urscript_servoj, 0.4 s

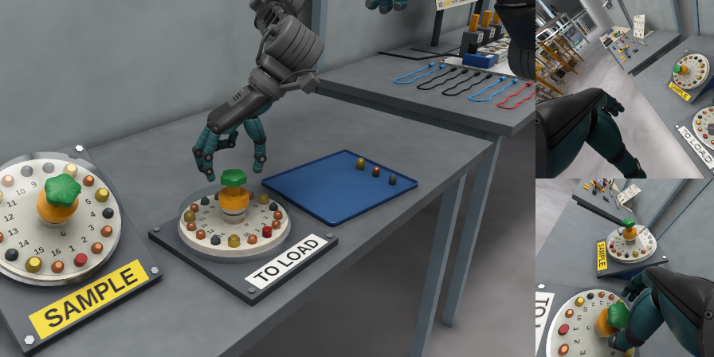R joints 26 27 -54 95 0 -84 81, 535 -158 138, 1 0 -100, 86 -50 1, 66, tips 15 6 124, 23 87 126, 6 87 125, -10 40 66. L joints 27 -7 -20 122 -11 -115 15, 499 94 436, 0 0 -100, -100 0 0, 96, tips 15 12 123, 21 -106 124, 4 -106 125, -13 -107 122. Torso joints 562. Base. Camera 1038 378 507, -65 -60 -47, -68 73 1
servoj([0.4610, 0.4654, -0.9338, 1.6547, -0.0043, -1.4596, 1.4174]) # right
rq_move(80) # right
set_thumb([0.015, 0.006, 0.124]) # right
set_index([0.023, 0.087, 0.126]) # right
set_middle([0.006, 0.087, 0.125]) # right
set_ring([-0.010, 0.040, 0.066]) # right
servoj([0.4724, -0.1213, -0.3567, 2.1333, -0.1909, -2.0042, 0.2547]) # left
rq_move(0) # left
set_thumb([0.015, 0.012, 0.123]) # left
set_index([0.021, -0.106, 0.124]) # left
set_middle([0.004, -0.106, 0.125]) # left
set_ring([-0.013, -0.107, 0.122]) # left
set_torso([0.562])
set_base([0.000, 0.000, 0.0000])

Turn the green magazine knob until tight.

servoj([0.4824, 0.5133, -0.8976, 1.8548, 0.0492, -1.6340, 1.3834]) # right
rq_move(79) # right
set_thumb([0.015, 0.005, 0.124]) # right
set_middle([0.005, 0.087, 0.125]) # right
set_ring([-0.010, 0.041, 0.066]) # right
servoj([0.4729, -0.1218, -0.3569, 2.1338, -0.1911, -2.0056, 0.2546]) # left
set_base([0.000, 0.000, -0.0002])
